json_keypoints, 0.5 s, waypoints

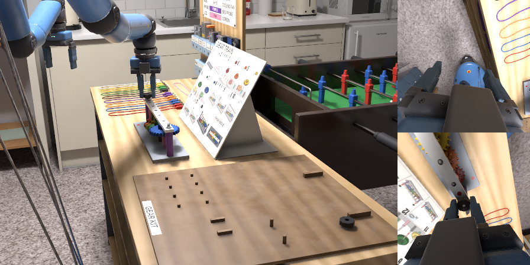R 508 173 113, 0 0 -100, -82 57 0, 28. L 350 538 174, 0 0 -100, 60 -80 0, 94. Base. Camera -214 -1207 524, 52 78 -34, 83 -56 -3
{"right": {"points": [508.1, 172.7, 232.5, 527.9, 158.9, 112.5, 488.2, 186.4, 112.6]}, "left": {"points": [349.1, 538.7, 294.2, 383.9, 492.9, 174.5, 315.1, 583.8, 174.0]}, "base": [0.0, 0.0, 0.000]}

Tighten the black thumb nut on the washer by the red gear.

{"right": {"points": [507.9, 172.6, 234.9, 533.1, 155.2, 114.9, 482.6, 190.0, 114.9]}, "left": {"points": [349.3, 538.3, 294.6, 384.2, 492.6, 174.9, 315.4, 583.5, 174.4]}, "base": [-0.1, -0.1, 0.000]}
